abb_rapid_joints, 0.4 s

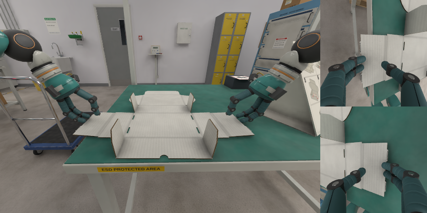R joints 92 71 -102 86 -55 39 -78, 554 -266 39, 19 42 -89, 8 -91 -41, 38, tips 0 -27 145, 12 26 146, -12 30 147. L joints 71 66 -65 82 -77 59 -67, 556 245 38, 13 -42 -90, -5 -91 42, 37, tips 0 26 146, 12 -26 147, -12 -30 147. Torso joints 462. Base. Head 0 26. Camera 199 0 240, 90 0 -43, 0 -100 0
T_ROB_R: MoveAbsJ [92.3,71.3,-102.3,85.7,-54.8,39.1,-78.4], vmax, fine, tool0;
T_ROB_R: g_MoveTo 37.7;
T_ROB_R: Set_thumb [0.0,-26.8,145.2];
T_ROB_R: Set_index [11.5,26.0,146.5];
T_ROB_R: Set_middle [-11.5,30.0,147.5];
T_ROB_L: MoveAbsJ [70.6,65.5,-65.3,82.3,-76.7,59.0,-67.1], vmax, fine, tool0;
T_ROB_L: g_MoveTo 37.1;
T_ROB_L: Set_thumb [0.0,26.4,145.6];
T_ROB_L: Set_index [11.5,-25.6,146.5];
T_ROB_L: Set_middle [-11.5,-29.9,147.2];
Set_torso [461.8];
Set_base [0.0,0.0,0.0];
Set_head [-0.1,25.8];

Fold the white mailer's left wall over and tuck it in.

T_ROB_R: MoveAbsJ [93.1,71.4,-102.7,86.3,-55.6,39.2,-77.2], vmax, fine, tool0;
T_ROB_R: g_MoveTo 22.5;
T_ROB_R: Set_thumb [0.0,-26.7,146.0];
T_ROB_R: Set_index [11.5,26.3,146.3];
T_ROB_R: Set_middle [-11.5,19.8,145.4];
T_ROB_L: MoveAbsJ [71.2,65.7,-65.5,82.9,-77.1,59.2,-65.9], vmax, fine, tool0;
T_ROB_L: g_MoveTo 21.8;
T_ROB_L: Set_thumb [0.0,26.5,145.6];
T_ROB_L: Set_index [11.5,-25.6,146.7];
T_ROB_L: Set_middle [-11.5,-19.7,145.3];
Set_base [0.1,-0.2,0.0];
